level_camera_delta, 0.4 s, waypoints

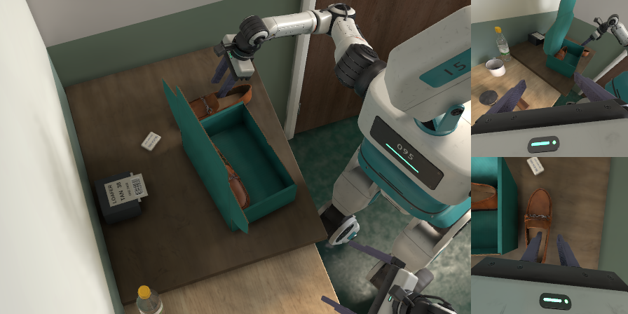R -48 1654 1065, -38 92 -9, -33 -4 94, 40. L 242 1468 444, -64 53 55, 46 -31 83, 128. Base. Camera 1722, 0 89 45, 100 0 0

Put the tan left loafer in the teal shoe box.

R488536498500500500500 L500500500 B500500500
